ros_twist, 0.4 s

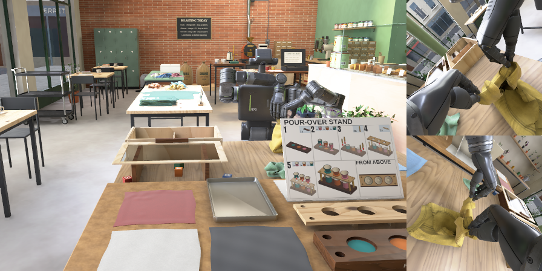R 421 97 976, 3 0 -100, 99 -12 3, 0, tips 15 44 125, 23 53 127, 5 49 126, -13 47 122, -28 49 109. L 544 122 974, 0 -12 -99, 7 99 -12, 0, tips 15 -39 125, 22 -53 126, 4 -50 127, -13 -47 122, -28 -49 109. Base. Camera 2414 -112 1391, -96 -11 -26, -11 99 0

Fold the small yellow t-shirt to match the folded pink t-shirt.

right_twist: {linear: {x: -0.017, y: 0.081, z: -0.054}, angular: {x: 0.01, y: 0.00, z: 0.07}}
right_gripper: {position: 0.000}
right_thumb: {thumb_x: 0.000, thumb_y: 0.000, thumb_z: 0.000}
right_index: {index_x: 0.000, index_y: 0.000, index_z: 0.000}
right_middle: {middle_x: 0.000, middle_y: 0.000, middle_z: 0.000}
right_ring: {ring_x: 0.000, ring_y: 0.000, ring_z: 0.000}
right_little: {little_x: 0.000, little_y: 0.000, little_z: 0.000}
left_twist: {linear: {x: -0.017, y: 0.080, z: -0.054}, angular: {x: -0.05, y: 0.02, z: 0.03}}
left_gripper: {position: 0.000}
left_thumb: {thumb_x: 0.000, thumb_y: 0.000, thumb_z: 0.000}
left_index: {index_x: 0.000, index_y: 0.000, index_z: 0.000}
left_middle: {middle_x: 0.000, middle_y: 0.000, middle_z: 0.000}
left_ring: {ring_x: 0.000, ring_y: 0.000, ring_z: 0.000}
left_little: {little_x: 0.000, little_y: 0.000, little_z: 0.000}
cmd_vel: {linear: {x: 0.000, y: 0.000}, angular: {z: 0.000}}
